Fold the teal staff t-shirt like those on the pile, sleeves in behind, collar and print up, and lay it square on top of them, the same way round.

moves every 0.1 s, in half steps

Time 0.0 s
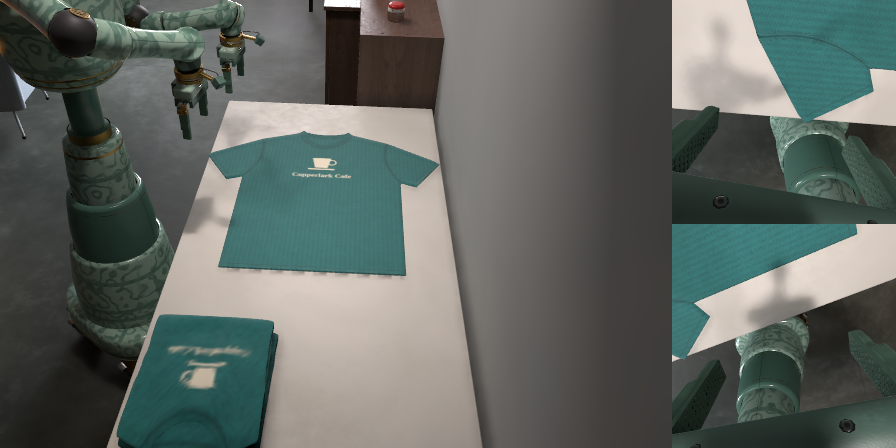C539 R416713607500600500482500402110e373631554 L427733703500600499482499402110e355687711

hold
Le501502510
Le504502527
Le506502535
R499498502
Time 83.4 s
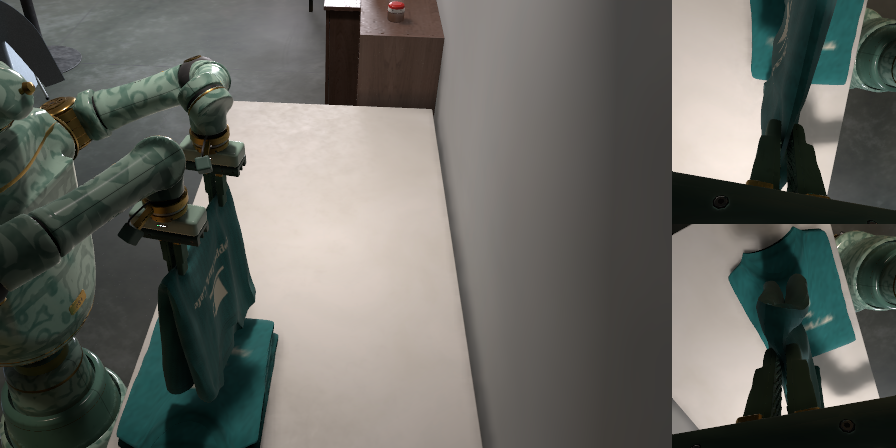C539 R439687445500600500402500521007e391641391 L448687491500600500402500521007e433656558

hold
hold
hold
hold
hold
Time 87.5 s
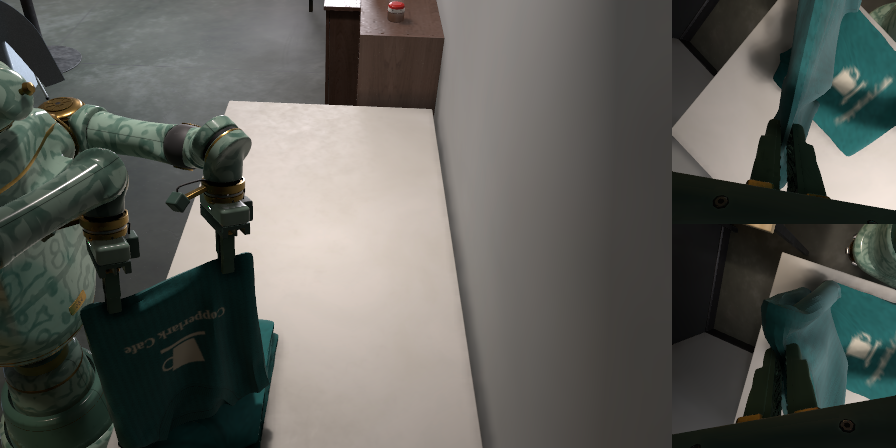C539 R417689424499595470454526585007e377636380 L458689445498595470454526585007e431673517

R483506486484524492500 L499506447485526490500
R484508487484524492500 L499506447483524489500
R486508488487522491500 L500508450483522489500
R488508489487522491500 L501508452485520490500
R489508488486520493500 L498508453485520490500
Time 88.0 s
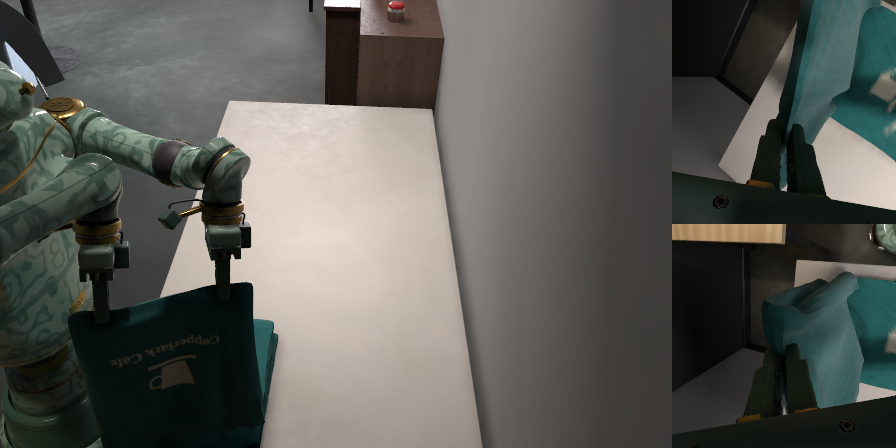C539 R413691420498591458476541588007e377635381 L458691431498591458476540588007e426677508

R491510489487518491500 L498508456485518490500
R491510492487516491500 L496508459487516491500
R491510492488516492500 L497508462487514491500e496502495
R493510493490514493500 L496508466487514491500
R494510494490512493500 L499506473489512491500
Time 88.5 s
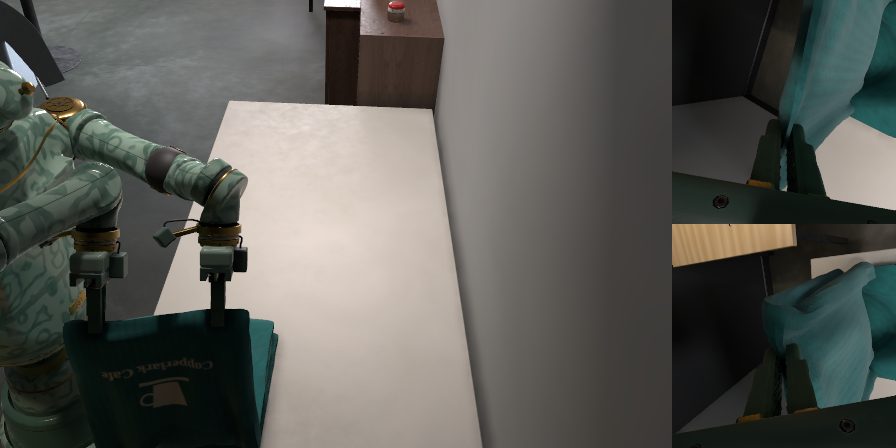C539 R411694417498585448493552585007e378634383 L458694420498586448493551585007e424678504

R496508495492510494500 L498506474491510492500
R495506497493508496500 L497506479492508494500
R497506498494508494500 L497506483493508496500
R497504498496506495500 L497504486495506497500e500496500
R497502498497504498500 L498502489e499494504
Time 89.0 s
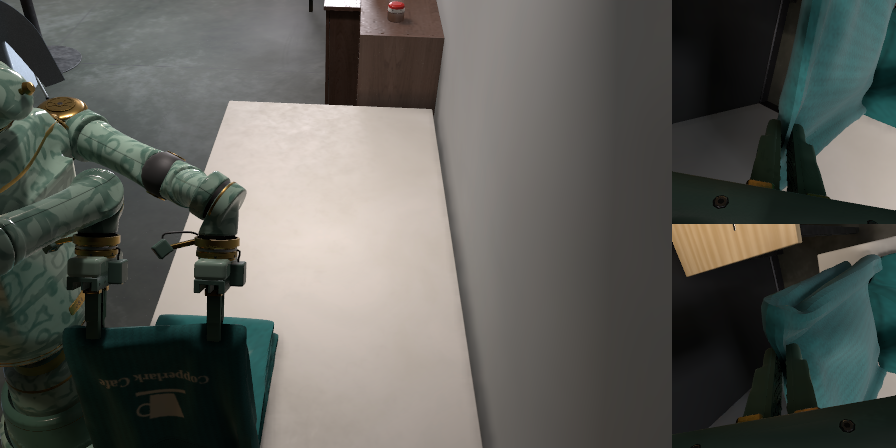C539 R411696416498583444502556582007e380635384 L457696415498583444502556583007e423679503

R498500499
L498498499498502499500
hold
L499498502
hold
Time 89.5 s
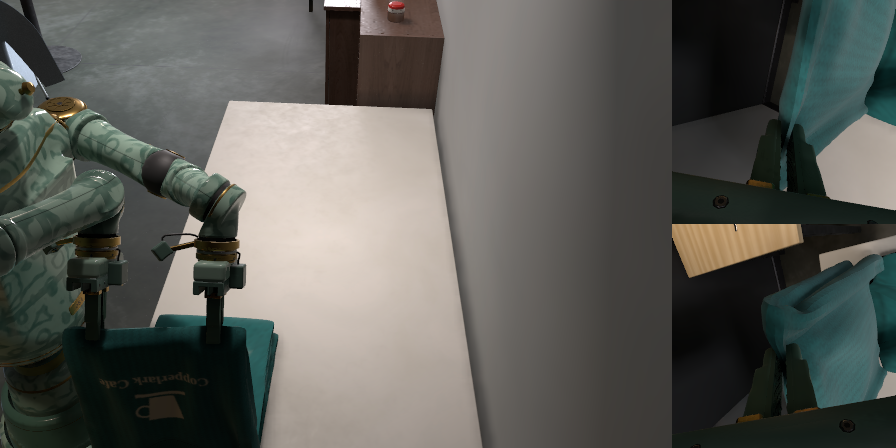C539 R411696416497582443503557582007e380635384 L457696414498582443503557582007e423678503

hold
hold
R497498501
hold
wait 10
R497506501498500499500 L499504502
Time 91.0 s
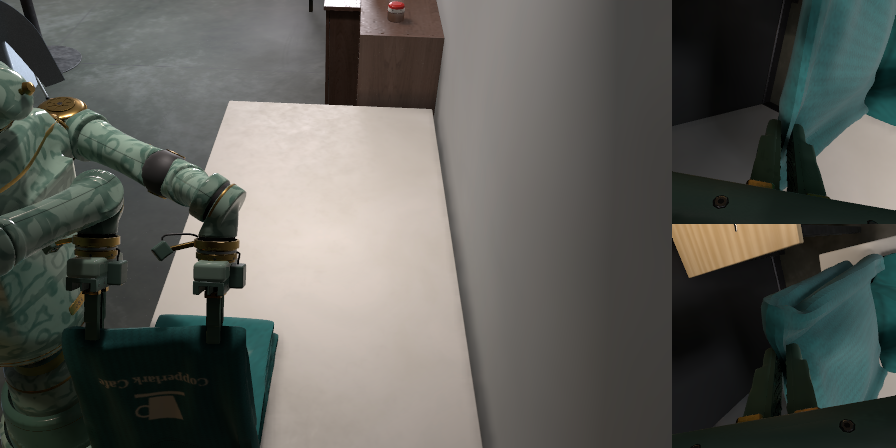C539 R410696416498582443503557582007e380635384 L457696414498582443503557582007e423678503

R499514502 L499510502498498499500
R501518503 L499516502
R499520504 L501520506
R499520509 L501522510
R498520513501500498500 L499520512
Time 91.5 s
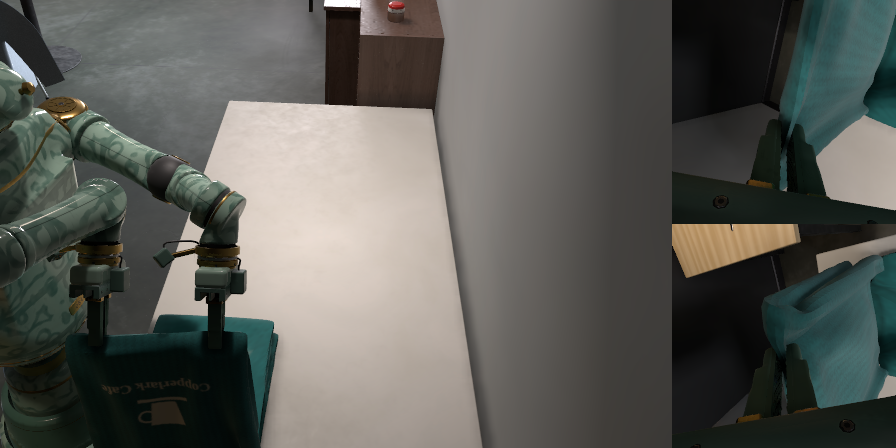C539 R410701416498582442503558582007e383638385 L457700415499582442502558582007e424684505

R499518519 L499518519
R501516524 L499516526503500499500
R501516532502500501500 L499516533
R501518539503500499500 L501516539503502499500
R500520543503500499500 L502520544
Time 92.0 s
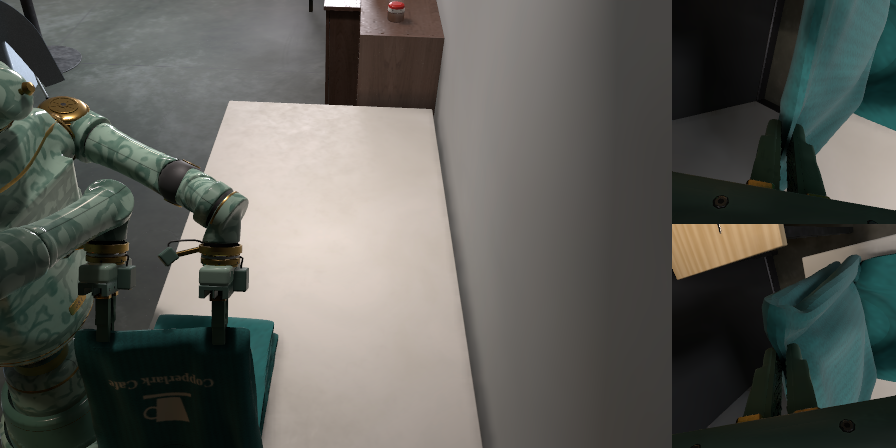C539 R411706424498582443503557582007e389641389 L457706422499583444503556583007e428691512

R499522548503500499500 L501522546502500501500
R500526550 L501528549503500502500
R502528552503500499500 L502530552
R502532552 L501532553503500499500
R502534552503500499500 L501534553
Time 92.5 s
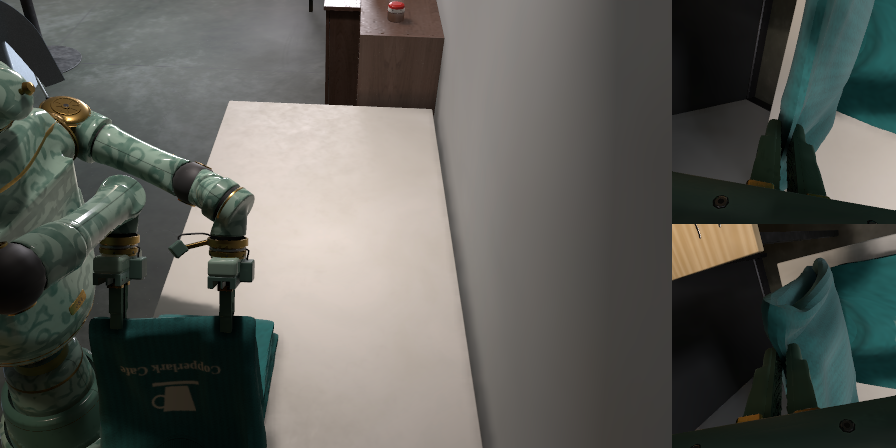C539 R411714437498584445503555583007e399648399 L458714435499584445502555584007e431700525

R502538552504500501500 L502536552504502501500
R502540552506500499500 L502540552504502501500
R500542550506500499500 L502542552504500501500
R499544552 L501544553504500501500
R501544553503500499500 L501544553504500501500
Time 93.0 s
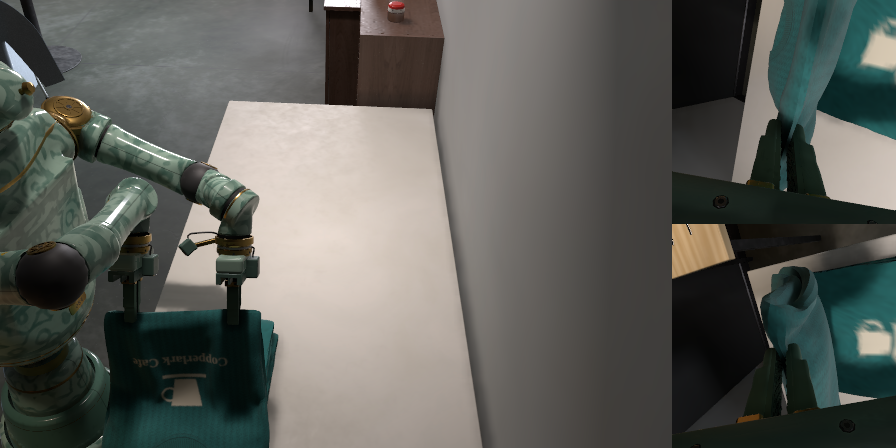C539 R412725451498585448503552585007e407657411 L458725449499585448502552585007e431709537

R501544553506500499500e521548540 L501544553504502501500
R501544553 L501544553506502499500
R502546552506500499500 L501546553
R501548553 L502548554503500499500
R501548553503500499500 L502548554504500501500
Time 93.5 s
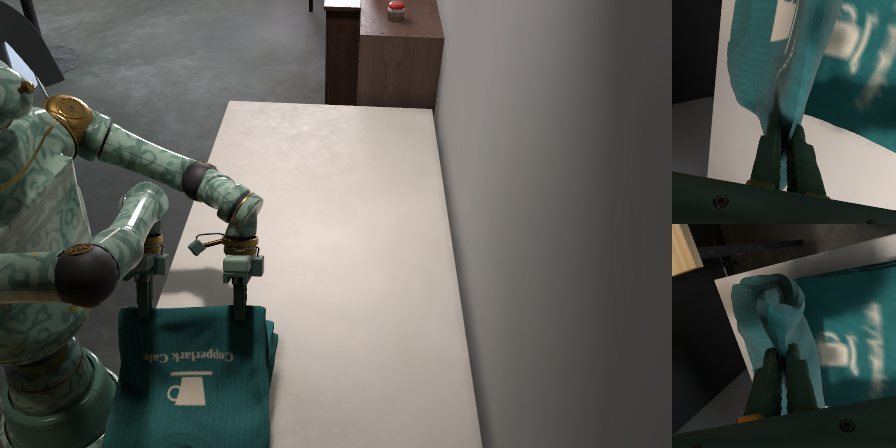C539 R412736464498587451503549587007e412669423 L459736462499587451503549587007e427717550

R501548553506500499500 L501548553504500501500
R502548552 L501548553504500501500
R501548549506500499500 L500546550
R501546549 L501546549503500499500
R501546549506500499500 L501548549506500499500
